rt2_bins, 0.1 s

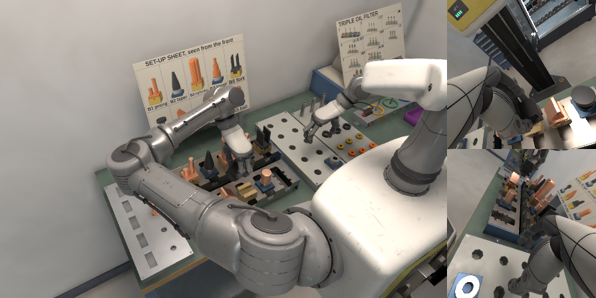R 502 -345 135, 1 0 -100, 31 95 1, 67, tips 12 9 134, 26 92 136, 7 92 136, -11 43 71. L 490 38 186, 0 0 -100, 99 14 0, 32, tips 15 -26 134, 25 -74 135, 7 -74 135, -12 -47 60. Base. Camera -81 415 975, 61 -35 -71, -50 -86 0

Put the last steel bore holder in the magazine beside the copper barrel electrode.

0 116 120 118 128 128 135 90 128 128 128 128 128 128 128 128 128 128 128 128 126 120 115 129 127 123 213 128 128 128 128 128 128 128 128 129 128 128 128 128 128 128
